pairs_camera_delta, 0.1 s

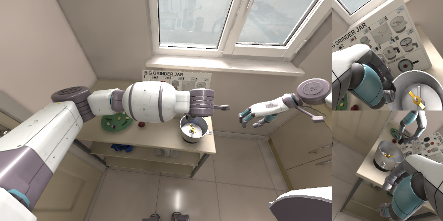R 429 69 633, 0 62 78, -98 -16 13, 33, tips 22 31 153, 34 84 154, 9 85 154. L 119 22 648, 0 62 78, 12 78 -62, 20, tips 22 -38 153, 33 -78 154, 9 -79 154. Base. Camera 1522, 0 -63 -78

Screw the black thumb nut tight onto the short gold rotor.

R: position x=+0 y=+0 z=+0 rotation rx=+0.0 ry=+0.0 rz=+0.0 grip=+1 thumb thumb_x=+0 thumb_y=+0 thumb_z=+0 middle middle_x=+0 middle_y=+0 middle_z=+0 | L: position x=+30 y=+26 z=+8 rotation rx=+0.1 ry=+3.2 rz=+3.2 grip=-15 thumb thumb_x=+2 thumb_y=-20 thumb_z=-6 index index_x=-2 index_y=+10 index_z=-3 middle middle_x=-1 middle_y=+11 middle_z=-4 | base forward=+0 left=+0 turn_left=+0.0
